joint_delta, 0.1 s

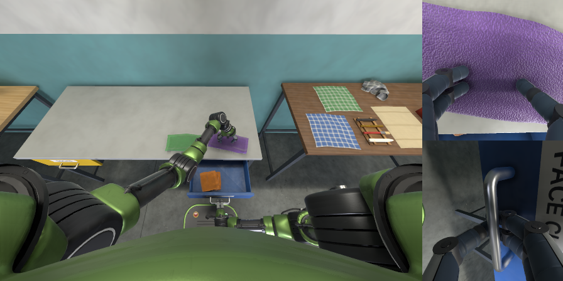R joints -91 -25 90 -11 -66 95, 207 -54 679, 77 0 -64, 64 0 77, 0, tips 0 -1 143, 12 0 144, -12 0 144. L joints -27 31 55 39 -74 102, 577 -106 822, 0 0 -100, -14 -99 0, 60, tips 0 39 145, 12 -38 146, -12 -38 147. Torso joints 668. Base. Head 0 60. Camera 101 -1 1657, 50 0 -87, 0 -100 0

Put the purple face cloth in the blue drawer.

R492498506501495507500t500525482i500481488m500481488 L500500499501501499490t500495500i500505500m500505500 B500500500
